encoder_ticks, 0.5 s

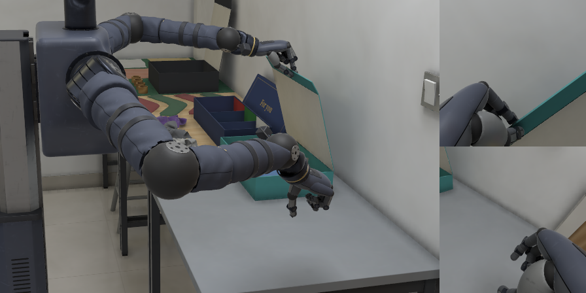R joints 46 74 -59 114 -112 40 -145, 512 -269 962, 1 31 -95, 98 19 7, 27, tips 15 18 124, 15 76 125, 7 44 74, -10 40 66, -21 39 60. L joints 97 65 -99 98 29 -31 68, 696 328 1147, 59 -5 -80, -80 7 -60, 0, tips 16 -37 125, 17 -51 125, 6 -44 66, -10 -42 59, -21 -41 54. Torso joints 742. Base. Camera -38 -1567 1556, 25 92 -31, 97 -25 2
2572,2886,1376,3341,777,2504,403,27,15,18,124,15,76,125,7,44,74,-10,40,66,-21,39,60,3148,2782,924,3169,2383,1692,2820,0,16,-37,125,17,-51,125,6,-44,66,-10,-42,59,-21,-41,54,742,0,0,2048

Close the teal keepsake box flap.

2573,2886,1376,3342,777,2505,403,27,15,18,124,15,76,125,6,43,74,-10,40,66,-21,39,60,3050,2888,959,3324,2124,1667,3016,0,16,-45,123,17,-51,124,6,-44,67,-10,-41,60,-21,-41,54,741,0,0,2048
